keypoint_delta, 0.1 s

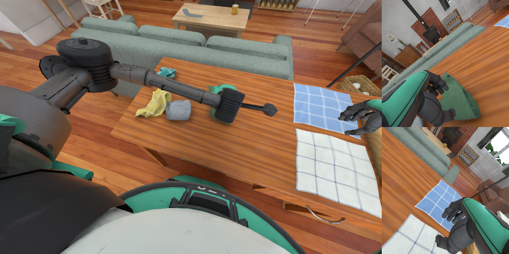R 501 381 203, 0 100 1, 26 -1 97, 40, tips 15 19 124, 21 74 125, 4 74 125, -12 75 121, -28 77 109. L 124 410 311, 4 98 17, -21 18 -96, 42, tips 15 -18 124, 21 -75 126, 4 -76 126, -13 -76 122, -27 -78 109. Base. Head 15 55. Camera 1277, -3 88 47, 100 3 0

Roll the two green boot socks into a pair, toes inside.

R500500500501500505499500496t500500500i500500500r500500500l500500500 L500501500499499500500499500t500501500i500499500m500499500r500499500l500499500 B500500500
